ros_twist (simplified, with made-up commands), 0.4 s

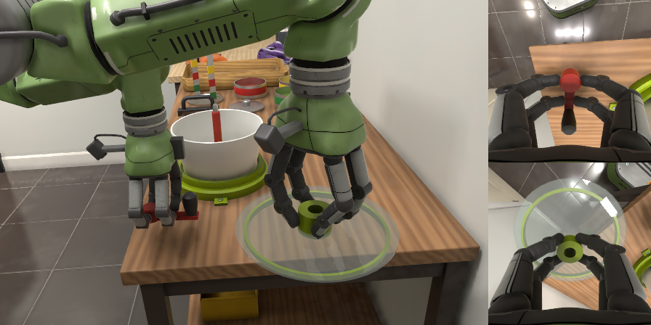R 620 -346 135, 0 0 -100, -50 86 0, 16, tips 19 -15 146, 18 17 146, -18 18 146, -18 -17 146. L 457 -142 45, 0 0 -100, 34 94 0, 23, tips 19 20 130, 18 -19 130, -18 -13 130, -18 13 130. Base. Camera 430 -720 410, 25 86 -44, 95 -30 -5

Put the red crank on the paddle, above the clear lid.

right_twist: {linear: {x: -0.011, y: 0.161, z: 0.046}, angular: {x: 0.00, y: 0.00, z: 0.00}}
right_gripper: {position: 0.001}
right_thumb: {thumb_x: 0.000, thumb_y: 0.003, thumb_z: 0.000}
right_index: {index_x: 0.000, index_y: 0.000, index_z: 0.000}
right_middle: {middle_x: 0.000, middle_y: 0.000, middle_z: 0.000}
right_ring: {ring_x: 0.000, ring_y: 0.000, ring_z: 0.000}
left_twist: {linear: {x: 0.030, y: 0.181, z: 0.170}, angular: {x: 0.01, y: 0.01, z: -0.09}}
left_gripper: {position: 0.008}
left_thumb: {thumb_x: 0.000, thumb_y: -0.006, thumb_z: -0.003}
left_index: {index_x: 0.000, index_y: 0.007, index_z: -0.004}
left_middle: {middle_x: 0.000, middle_y: 0.005, middle_z: -0.004}
left_ring: {ring_x: 0.000, ring_y: -0.005, ring_z: -0.004}
cmd_vel: {linear: {x: 0.000, y: 0.000}, angular: {z: 0.000}}
